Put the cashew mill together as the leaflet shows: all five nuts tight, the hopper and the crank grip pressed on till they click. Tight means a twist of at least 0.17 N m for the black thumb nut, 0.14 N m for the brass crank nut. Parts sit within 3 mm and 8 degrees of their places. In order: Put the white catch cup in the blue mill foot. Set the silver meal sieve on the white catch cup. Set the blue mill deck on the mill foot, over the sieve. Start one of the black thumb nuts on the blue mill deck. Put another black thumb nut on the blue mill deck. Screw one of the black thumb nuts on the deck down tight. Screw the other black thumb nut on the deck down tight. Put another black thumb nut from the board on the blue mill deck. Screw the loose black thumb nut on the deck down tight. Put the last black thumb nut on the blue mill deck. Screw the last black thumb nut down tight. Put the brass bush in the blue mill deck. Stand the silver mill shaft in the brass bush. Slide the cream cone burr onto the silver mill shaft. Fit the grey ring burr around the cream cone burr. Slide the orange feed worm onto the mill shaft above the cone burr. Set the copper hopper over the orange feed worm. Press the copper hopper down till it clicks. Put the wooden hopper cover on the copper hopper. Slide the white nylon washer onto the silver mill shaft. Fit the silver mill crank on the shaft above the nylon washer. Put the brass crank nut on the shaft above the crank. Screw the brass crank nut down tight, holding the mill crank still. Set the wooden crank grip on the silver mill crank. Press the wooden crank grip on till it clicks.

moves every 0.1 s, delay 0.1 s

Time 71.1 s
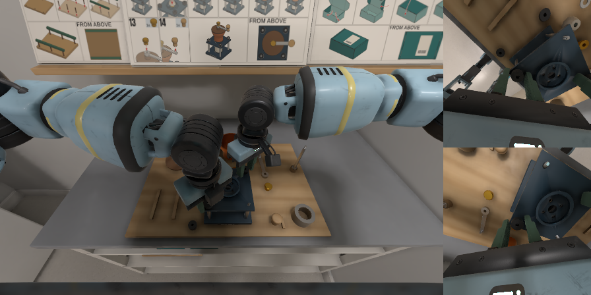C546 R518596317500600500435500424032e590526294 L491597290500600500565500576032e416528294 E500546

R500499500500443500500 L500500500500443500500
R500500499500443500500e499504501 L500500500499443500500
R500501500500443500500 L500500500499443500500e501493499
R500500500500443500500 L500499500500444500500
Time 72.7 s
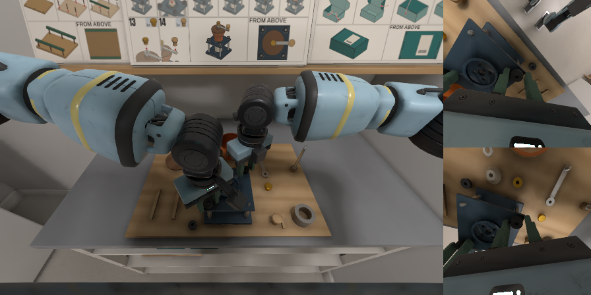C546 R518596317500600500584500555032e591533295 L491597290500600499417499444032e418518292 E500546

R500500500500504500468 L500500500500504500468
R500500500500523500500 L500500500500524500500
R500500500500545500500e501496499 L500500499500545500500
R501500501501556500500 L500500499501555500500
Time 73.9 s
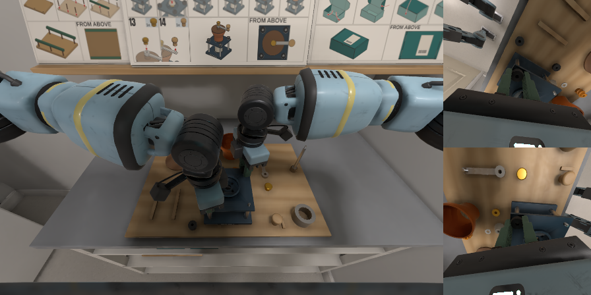C546 R518596318500600501510501401022e590529295 L492597290500600499490501599023e416526294 E500546

R502500500500557499500 L499500500501557500500
R502500500500557499500e498493499 L499500500501557501500e499504501
R502500500500557500500 L499500500501557501500
R502500499499558500500e498493499 L499500500501557500500e499503500
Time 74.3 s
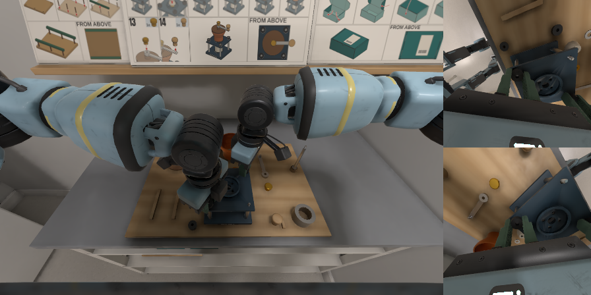C546 R518596318500600501432500427022e590527294 L492597290500600499569501573023e416529294 E500546

R501500499499558500500 L499500500501556500500
R501500499499551500500 L499500500501550500500
R501500499499530500500 L499500500500529500500
R500500500500483500500e500501500 L500500499500482500500e501498500
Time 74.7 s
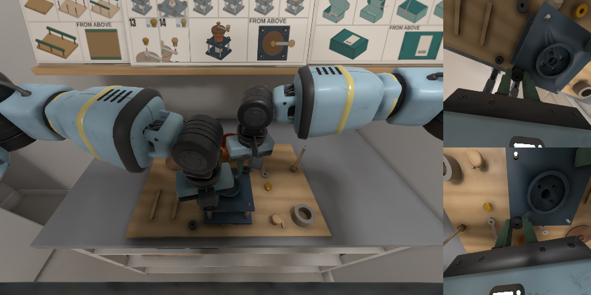C546 R518596318500600501401500484023e589525294 L492597290500600500599500515022e415531294 E500546

hold
hold
hold
hold
R501500499500519500500 L500500499500513500500
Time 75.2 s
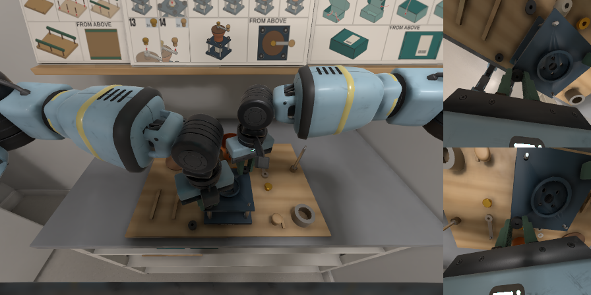C546 R518596318500600501407500464022e589525294 L492597290500600500593500536022e415530294 E500546

R501500499500537500500 L499501499500526500500
R501500499500529500500 L499501499500531500500
L499501499500530500500e499501500
R501500499500504499500 L499501499500519500500
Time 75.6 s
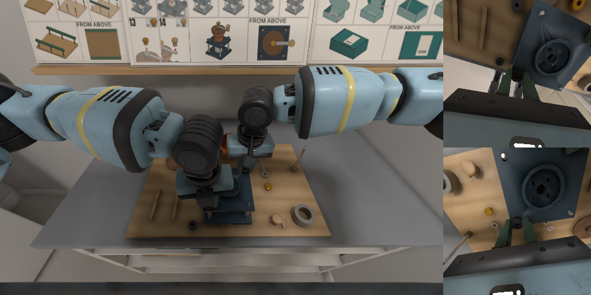C546 R518596318500600501400500497023e589525294 L492597290500600500600500501022e415531294 E500546

Re497496500
hold
hold
L500500500
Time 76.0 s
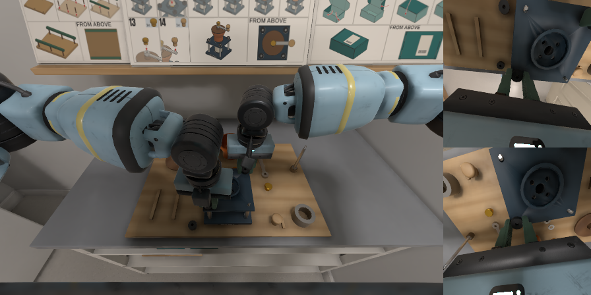C546 R518596318500600501400500498023e589524294 L492597290500600500599500490022e415531294 E500546

hold
hold
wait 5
L500500500500496500510
L500500500500477500509
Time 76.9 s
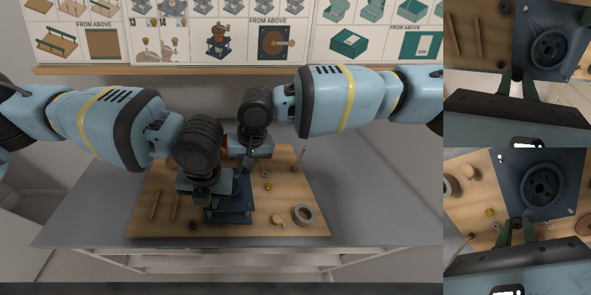C546 R518596318500600501400500498023e589524294 L492597290500600500600500492029e415531294 E500546

L499500499499455500500
L499500499499445500500e500495499
L500500499500445500500
L501500500500463501500
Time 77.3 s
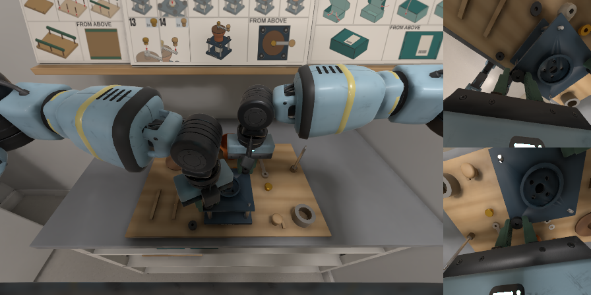C546 R518596318500600501400500498023e589524294 L491597290500600499579500561031e415529294 E500546

L501500500500485500500
L500500500500497500500
hold
L500500500500501500469
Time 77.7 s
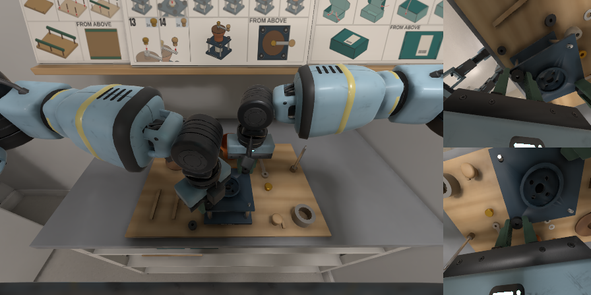C546 R518596318500600501400500498023e589524294 L491597290500600499570501571031e415529294 E500546

L500500500500512500500
L500500500500525500500e500500500
L500500499500532500500
L500500499500532500500
